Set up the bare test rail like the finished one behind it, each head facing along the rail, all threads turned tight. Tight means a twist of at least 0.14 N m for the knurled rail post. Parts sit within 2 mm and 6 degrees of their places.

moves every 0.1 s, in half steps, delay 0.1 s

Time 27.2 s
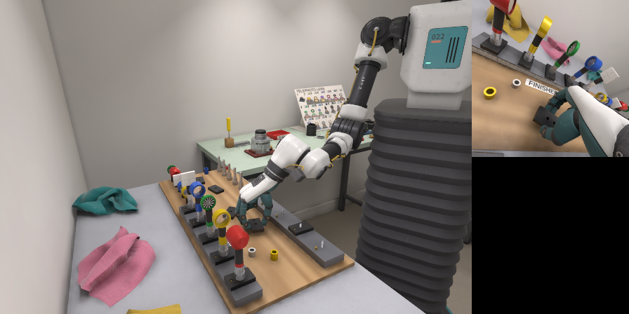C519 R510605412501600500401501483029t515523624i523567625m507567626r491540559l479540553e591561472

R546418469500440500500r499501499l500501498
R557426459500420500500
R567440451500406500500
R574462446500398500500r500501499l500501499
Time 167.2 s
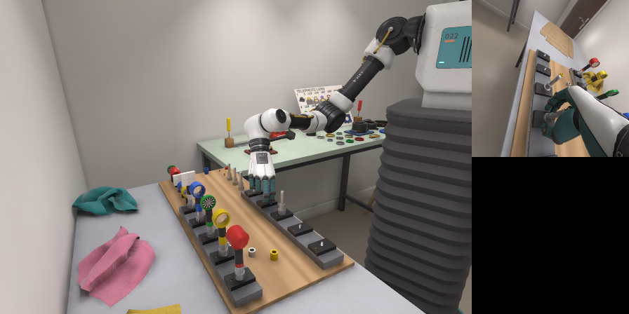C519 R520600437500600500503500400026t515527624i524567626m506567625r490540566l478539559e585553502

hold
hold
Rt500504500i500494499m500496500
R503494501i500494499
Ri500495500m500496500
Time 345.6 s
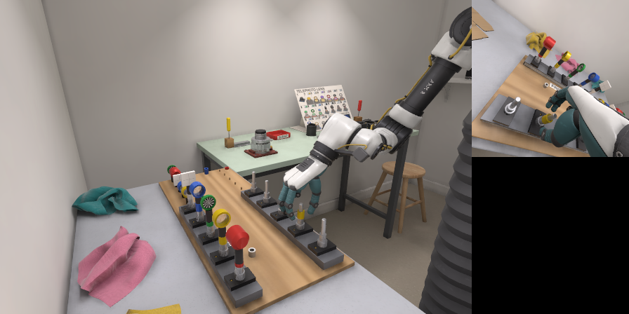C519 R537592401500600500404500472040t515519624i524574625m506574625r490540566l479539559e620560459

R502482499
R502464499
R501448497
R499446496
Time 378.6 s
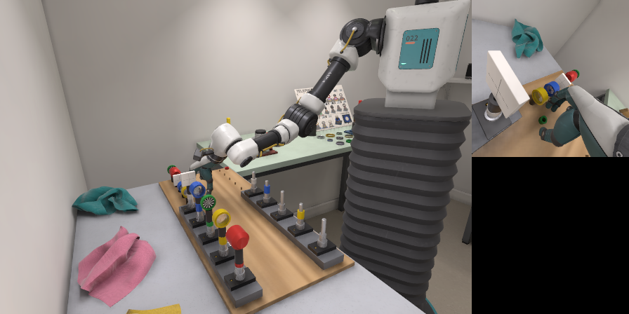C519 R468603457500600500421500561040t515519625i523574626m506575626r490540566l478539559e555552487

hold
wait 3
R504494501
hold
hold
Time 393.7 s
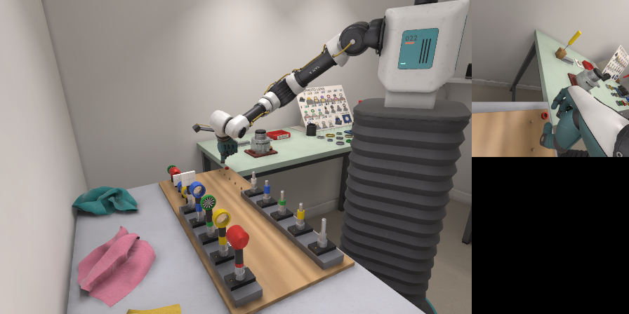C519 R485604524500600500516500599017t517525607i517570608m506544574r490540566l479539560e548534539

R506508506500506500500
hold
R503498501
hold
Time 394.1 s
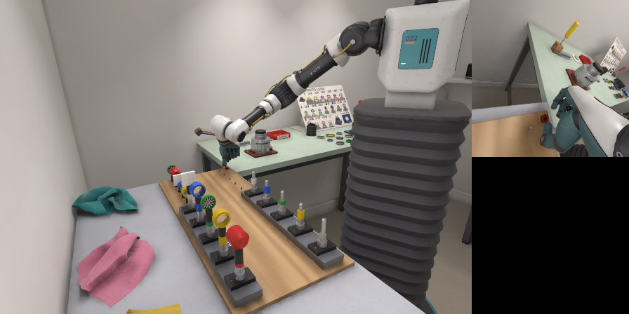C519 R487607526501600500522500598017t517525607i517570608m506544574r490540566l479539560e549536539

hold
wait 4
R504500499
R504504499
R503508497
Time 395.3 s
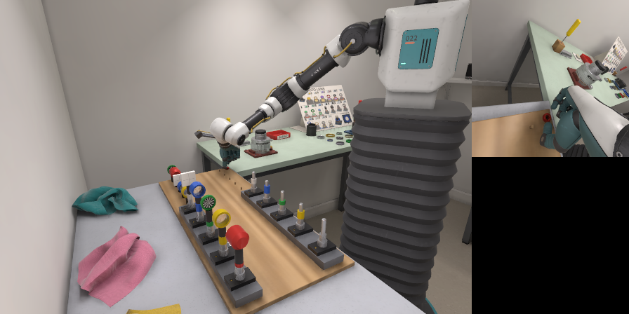C519 R487610526501600500522500598017t517525607i517570608m506544574r490540566l479539560e550538537

R502508499
R502508499
R501506497
R502504499
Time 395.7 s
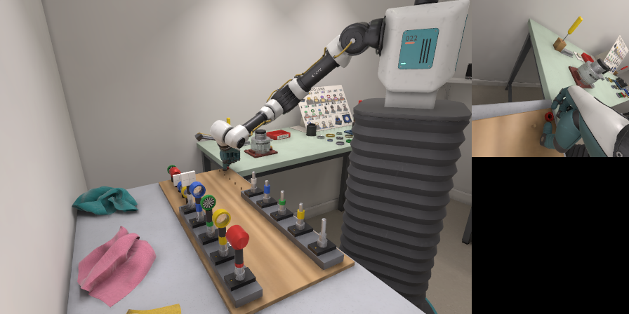C519 R487612526501600500522500598017t517525607i517570608m506544574r490540566l479539560e551540535

R502502499
R502500499
R504500499
R502496499
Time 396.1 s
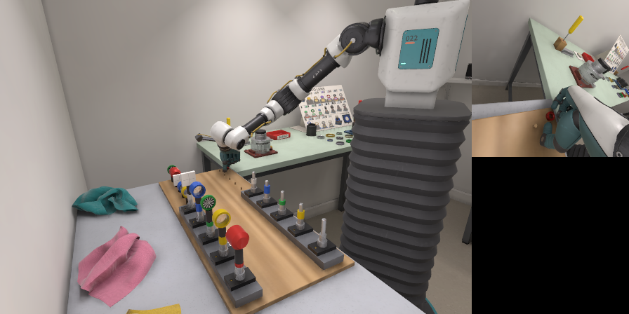C519 R487613526501600500522500598017t517525607i517570608m506544574r490540566l479539560e551541535

hold
Ri499500500
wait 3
R504496499501502502500t500505500i500495500
hold
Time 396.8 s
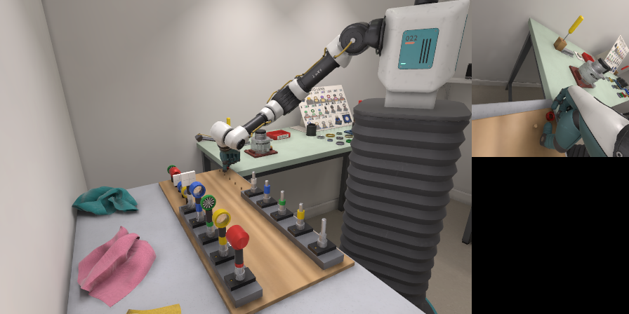C519 R487613526501600500522500598017t517525607i517569608m506544574r490540566l479539560e551541535

hold
R501496497i500495500
Rt500501500i500495500
Rt500501500i500495500
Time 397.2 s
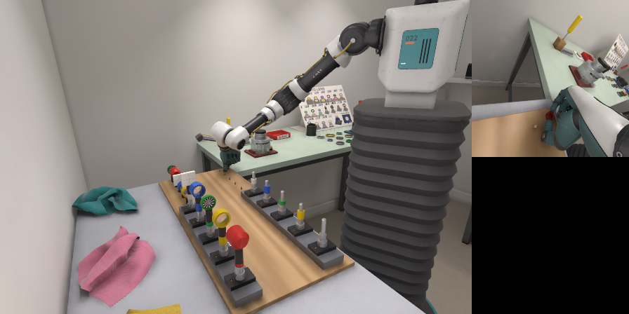C519 R487613526500600500522500597009t517530607i518563608m506543574r490540566l479539560e551541535

Rt501503500i501495500
Rt500501500i500499500
Rt500501499i500498499m500500499r500500499l500500499
Rt500504497i501496497m500500497r500500497l500500497
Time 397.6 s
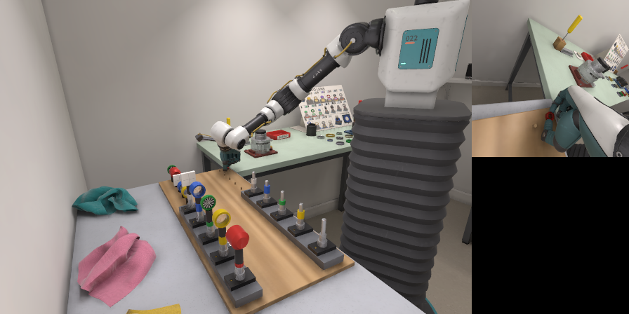C519 R487613526500600500522500597006t517530607i518561608m506543574r490540566l479539560e551541535

Rt500505497i501494497
Rm500500497r500500497
Rt501505498i501493497m500500497r500500497l501500498
R504490494500496500500m500500497l501501498
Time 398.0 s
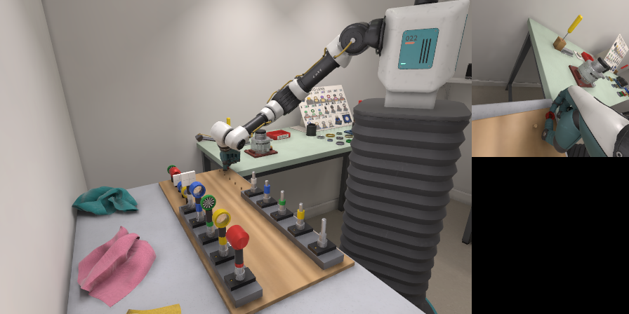C519 R487613526500600500522500597005t517532606i518560608m506544571r490540563l479540557e551541535

R507480485500488500500m500500497r500500497l501501498
R514460467500474500500t500505498m500500497r500500497l500500498
R524436443500456500500
R535418420500438500500m500500497r500501497l500500498
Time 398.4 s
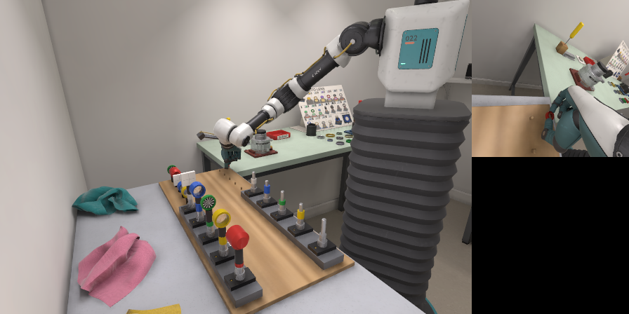C519 R488609522500600500511500599005t518532606i518560608m506544567r490540559l479540554e552539538

R543406400500422500500
R549408387500412500500
R552420378500402500500m500501498r499501499l500501498
R554438371499398498500
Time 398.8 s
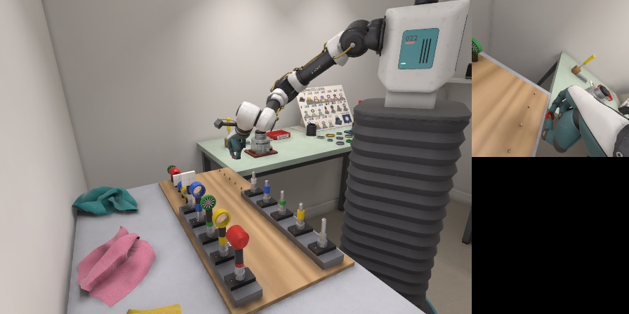C519 R495593505499600500465499594005t518532606i518560608m506544565r490541557l479540552e551532546

R552462371499400498500
R549478375500404500500m500501499r500502499
R552490371500400500500
R553494367498396501500
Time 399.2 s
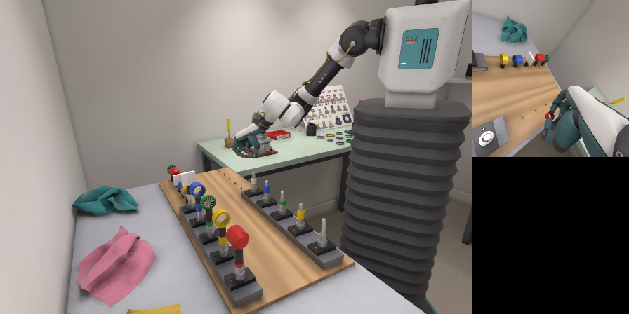C519 R506584481500600500413500550005t518532606i518560608m506545563r490542556l478541551e564549539

R557498361498392501500
R556498364498392501500
R557500361498390501500
R557500361498390501500
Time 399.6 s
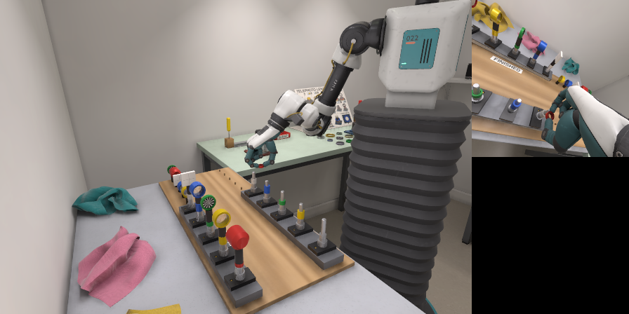C519 R518583452500600501404501471005t518532606i518560608m506545562r490543556l478541551e580563523

R556500359498390501500
R557500361497392499500
R555500362499392498500
R555500362499392498500
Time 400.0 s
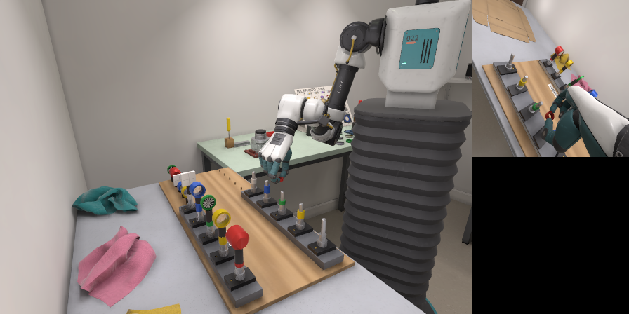C519 R529584425500600500449500414005t518532606i518560608m506545562r490543556l478541551e585567505

R557498361499390498500
R558498365497394499500
R553496375497402499500
R546498395499416498500
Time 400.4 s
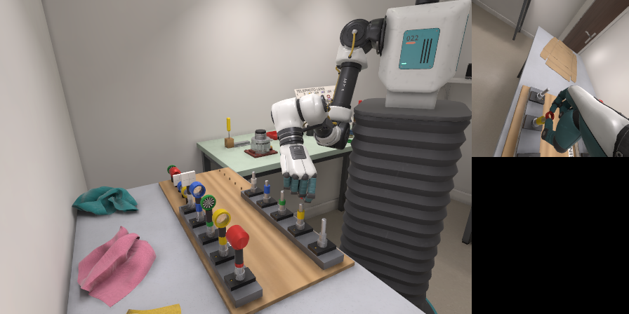C519 R539584398499600500520501402005t518532606i518560608m506545562r490543556l478541551e582563479

R536500422499436498500
R528504446499456498500
R517504471497476499500
R510500486498488501500
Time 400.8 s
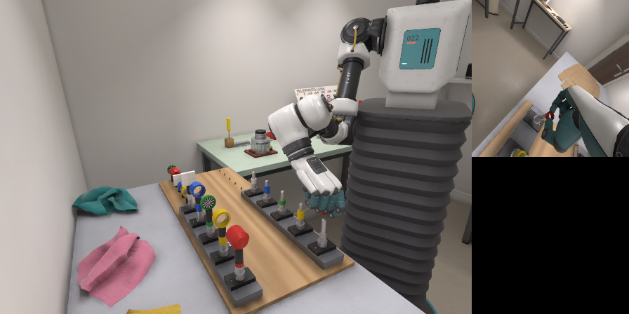C519 R546585383500600501557500418005t518532606i518560608m506545562r490543556l478541551e579554460

R505498496500496500500
R503496497500498500500
hold
hold
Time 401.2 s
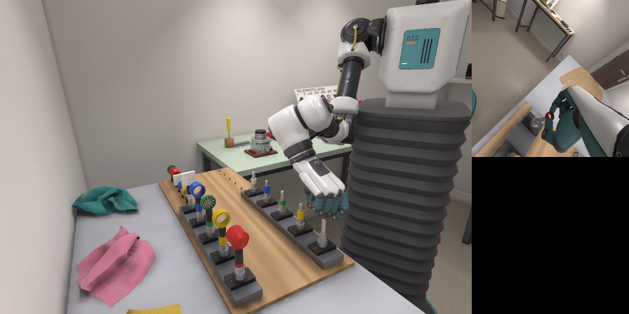C519 R546585382500600500560500420005t518532606i518560608m506545562r490543556l478541551e579553458

R503498501
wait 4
R503496501
hold
hold
hold
Rt499504498i502492496
hold
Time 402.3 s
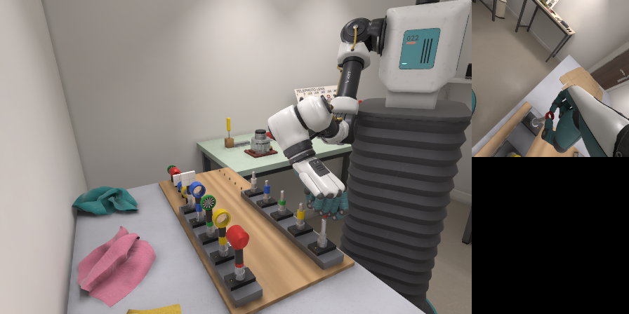C519 R546585382500600500560500420005t518532606i518560608m506545562r490543556l478541551e579553458

R504496501
hold
hold
hold
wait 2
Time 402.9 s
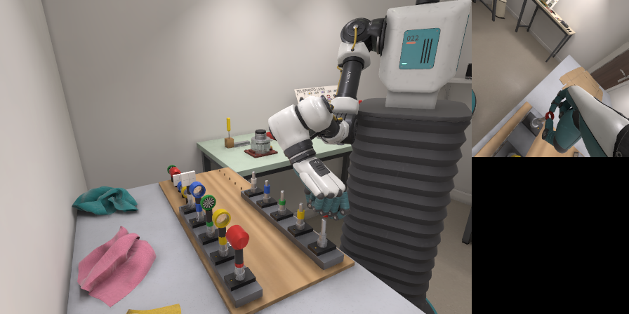C519 R546585382500600500560500420005t517532606i519560608m506545562r490543556l478541551e579553458

hold
R503500501
R501504502
R501508502
R501506502
R503504501
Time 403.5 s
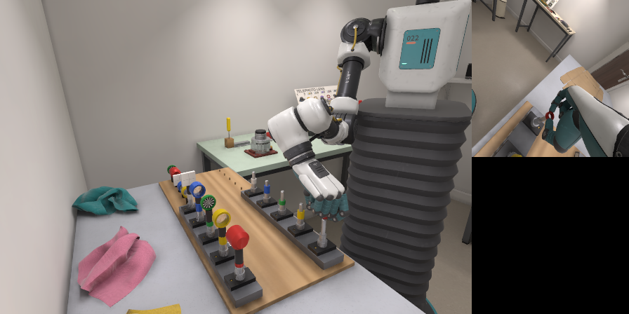C519 R546587382500600500560500420005t517532606i519560608m506545562r490543556l478541551e579553458

R503504501
R502508499
R503510501
R503508501
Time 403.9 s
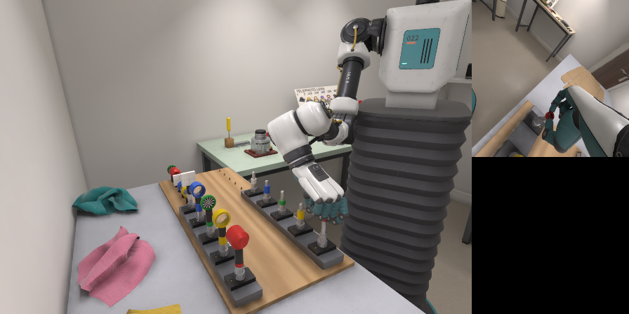C519 R546588382500600500560500420005t517532606i519560608m506545562r490543556l478541551e579553458

R503508501
R503510501
R503510501
R503510501
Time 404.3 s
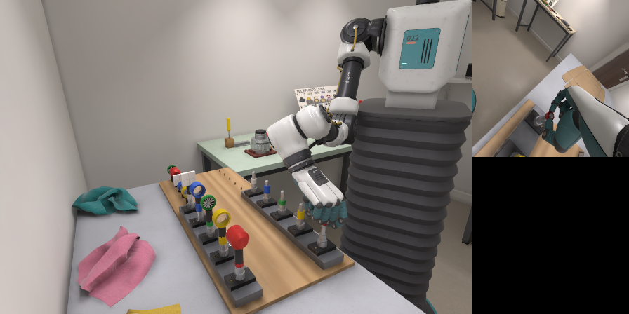C519 R546591382500600500560500420005t517532606i519560608m506545562r490543556l478541551e579553459

R503510501
R503510501
R503510501
R503510501
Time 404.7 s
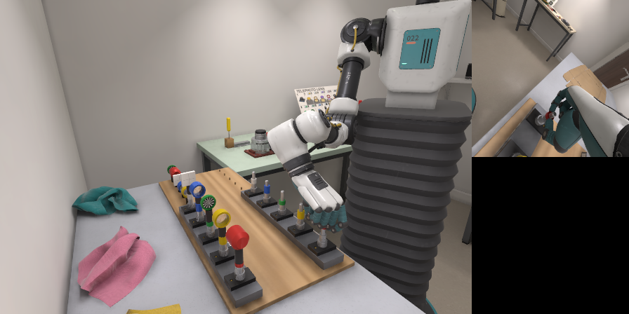C519 R546593382500600500560500420005t517532606i519560608m506545562r490543556l478541551e579554459

R503508501
R503508501t501504498
R503510501
R503510501
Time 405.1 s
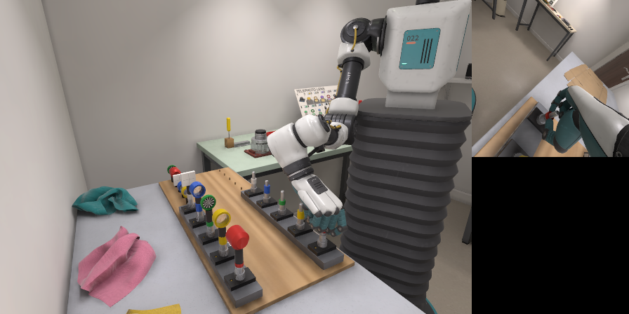C519 R546595382500600500560500420005t517532606i519560608m506545562r490543556l478541551e580554459

R503506501
R503504501
hold
hold
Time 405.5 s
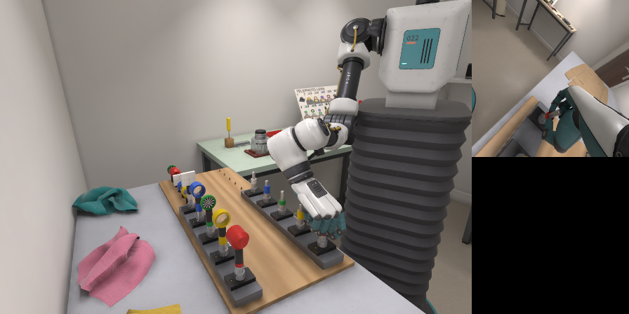C519 R546598382500600500560500420005t518532606i519560608m506545562r490543556l478541551e580554459

Ri501494497
Rt500502499i500497499
Rt500499500i500501500
Rt500497501i500503500
Rt500495501i500505500
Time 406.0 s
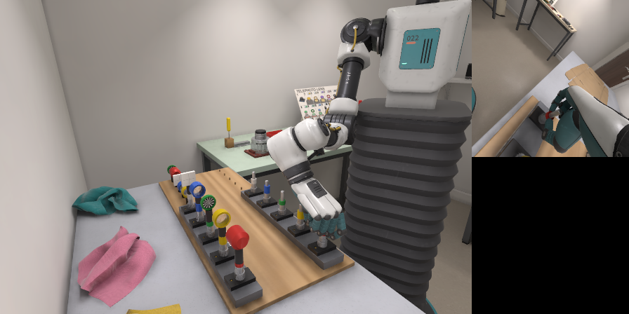C519 R546598383500600500560500420006t518532606i519561608m506545562r490543556l478541551e580554459

Rt498487500i498515499m500499505r500498504l500500502
Rt497482507i497520507m500500506r500499503l500499503
Rt497485507i497516507m500499508r500498507l501498506
Rt498490506i498509506m500500506l500499504
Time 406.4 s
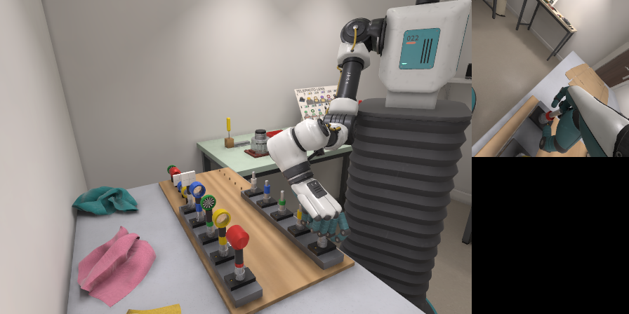C519 R546598383500600500560500420030t515517611i517578612m506545567r490542559l478541553e580554459

Rt500495503i499503503m500499505r500500504
Rm500499504r500500502l500500502
Rt500499501r500500502
hold
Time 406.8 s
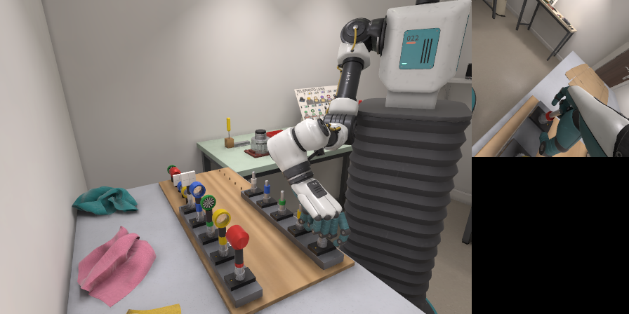C519 R546598383500600500560500420039t515509615i515584617m506543574r490541564l478540558e580554459

R503492501r500500502l501500502
R503488501
R503470501t501500500
R502448499r500499500
R504428499
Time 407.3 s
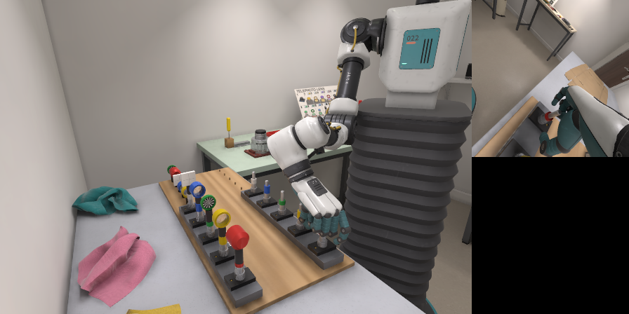C519 R546596383500600500560500420039t515509616i515584617m506543574r490541566l479539559e580554459

R504420499
R503430501
R502450499
R503476501
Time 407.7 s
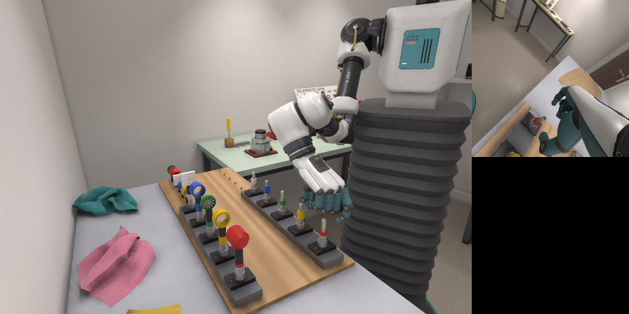C519 R546582382500600500560500420039t515509616i515584617m506543574r490540566l479539559e579552457

hold
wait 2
Ri500501500
Rt500496503i499505504
Rt501490507i499513507
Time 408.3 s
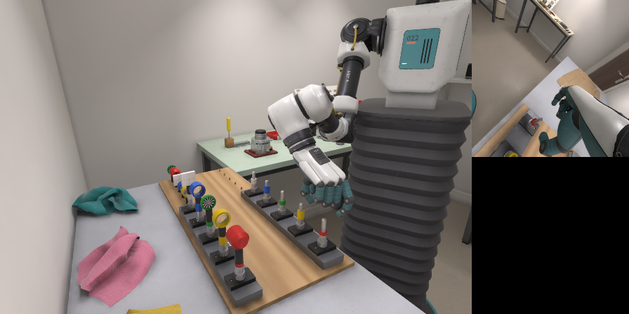C519 R546579382500600500560500420039t515509616i515584617m506543574r490540566l479539559e578552457

Rt501483508i500518507
Rt500483504i501514503
Rt501489501i501507500
Rt499495499i501502499
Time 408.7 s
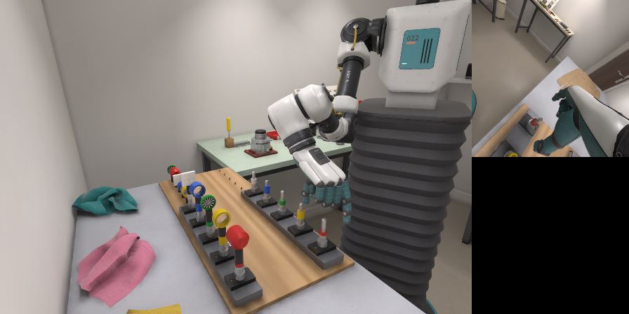C519 R546579382500600500560500420065t516493624i515604624m506543574r490540566l479539559e578552457

Ri500503499
hold
hold
R496486508500504500500t500510502i500494501
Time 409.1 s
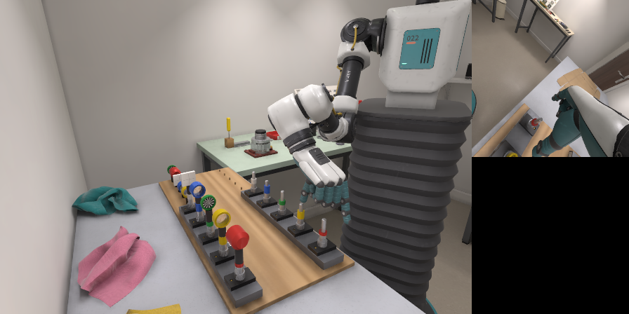C519 R546579382500600500560500420070t515488623i515603625m506543574r490540566l479539559e578552457

R486476515501508502500t500517501i500488501
R466460531501518502500t500516501i500488500
R448452546500528500500t500512500
R427456564500540500500i500492499
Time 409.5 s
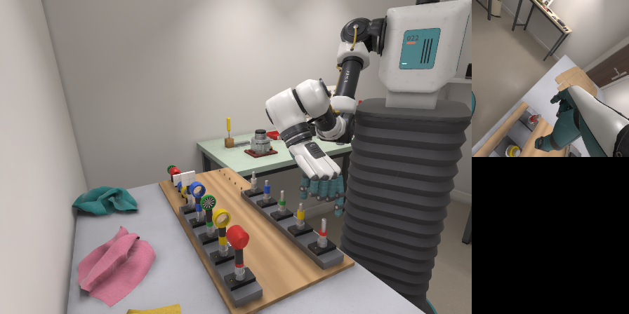C519 R544576384500600500557500418053t516500625i515594627m506543574r490540566l479539559e576552459

R415470577500546500500t500505500i500494500
R405484585500552500500i500497500
R400490588500554500500t500508500i500495501m500500499r500500499l500500499
R396494590500556500500t500502500i500497500r500501500l500499500
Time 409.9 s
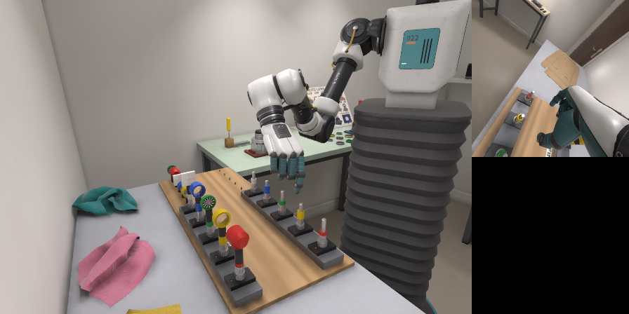C519 R526569400500600500528500404039t516509624i515585625m506543574r490540566l479539559e564554475

R398494589500556500500t500505500i500492500m500500498r500501499l500500499
R398496589500556500500t500497500i500501500m500500501r500500501l500500501
R397496592501556502500m500500501
R397496592501556502500
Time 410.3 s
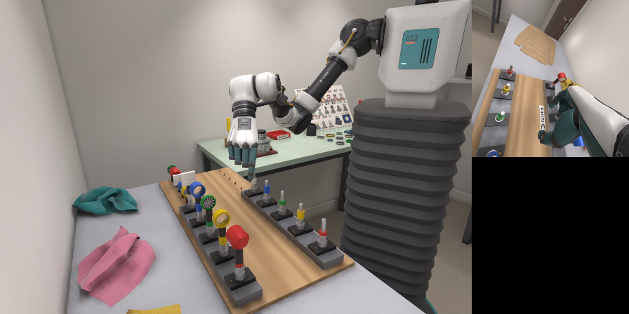C519 R507569415501600500494500400033t515514624i515580625m506543573r490541565l479539559e551550498

R396496590501556502500
R396498590498556501500
R394500590500556500500
R395510592501558502500
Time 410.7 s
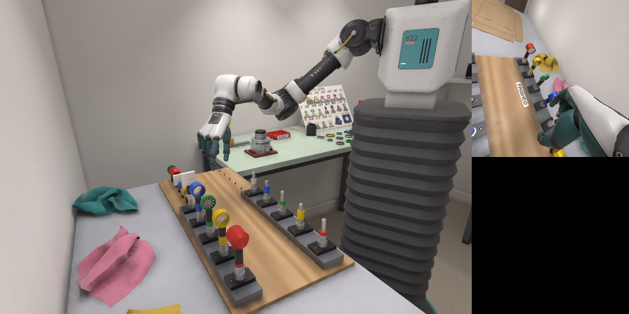C519 R483569436501600500452500412037t516511624i515583626m506543574r490540566l478539560e543541517

R398522589501556502500
R406546582501552502500
R415562572500546500500
R435576557500536500500
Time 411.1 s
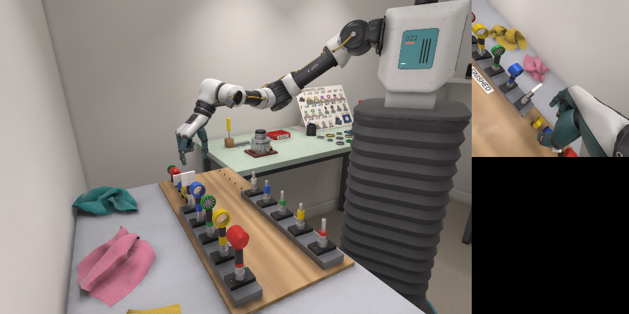C519 R462573454500600500423500437038t516511624i515583626m506543574r490540566l478539560e540535523

R453576542501526502500
R474562524503516501500
R489542510503508501500
R499524503501504502500
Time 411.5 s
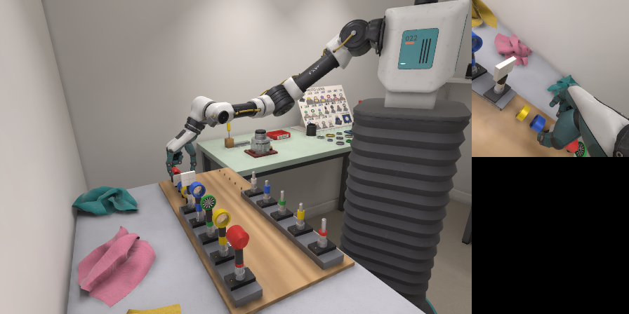C519 R451588463501600500412500453038t516511624i515583626m506543574r490540566l478539560e541539516

R502512499
R503502501
hold
hold
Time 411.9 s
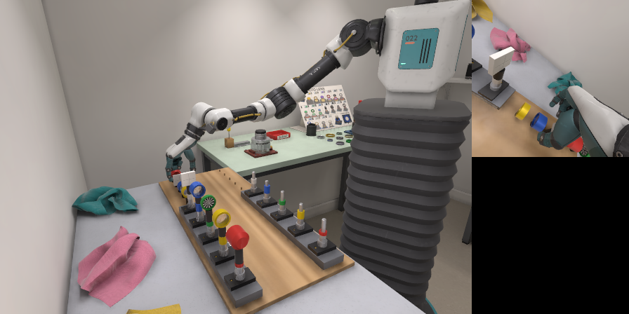C519 R450592464500600500411500455038t516511624i515583626m506543574r490540566l478539560e542540514

hold
hold
hold
R504496499
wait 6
R504504499t500505500i500496500
R504514499
R506530498i500496500
